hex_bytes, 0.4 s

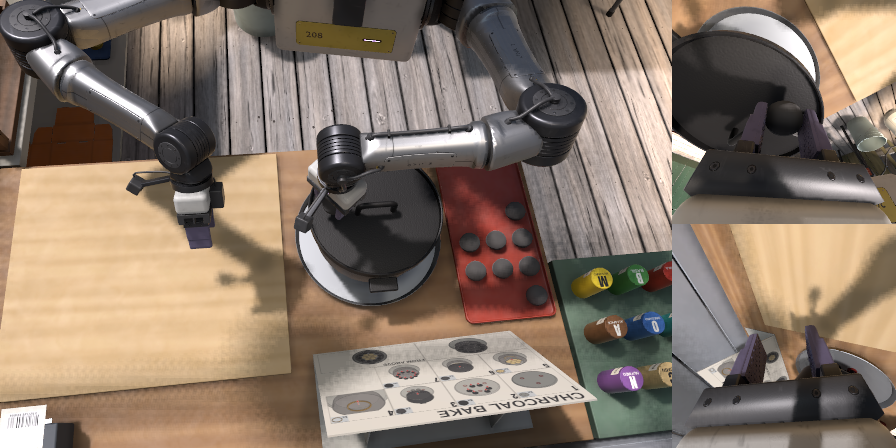R -188 876 326, 5 85 -53, -8 53 84, 50. L 51 870 391, 0 100 0, -71 0 70, 41. Base. Camera 1075, 6 93 37, 100 -6 0

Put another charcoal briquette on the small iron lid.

80080080080080080078283E8309908098077F2ABB800800800
